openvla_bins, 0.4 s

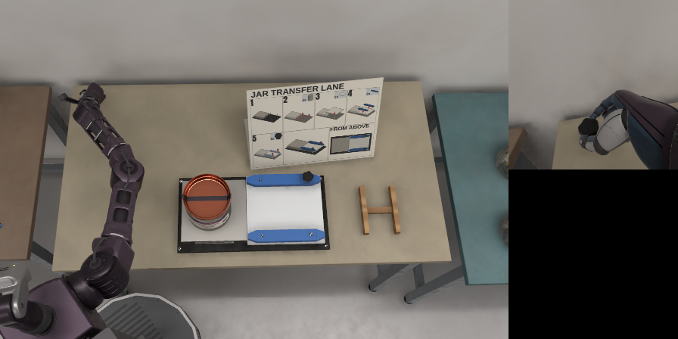R -568 -254 1754, -56 0 83, 49 -80 34, 16, tips 13 20 104, 13 60 105, 5 37 54, -8 33 49, -18 34 44. Base. Camera 1608, 3 -38 -93

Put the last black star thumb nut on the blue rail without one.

135 146 109 146 120 83 5 128 128 128 128 128 128 128 129 128 128 129 127 128 129 127 128 128 128
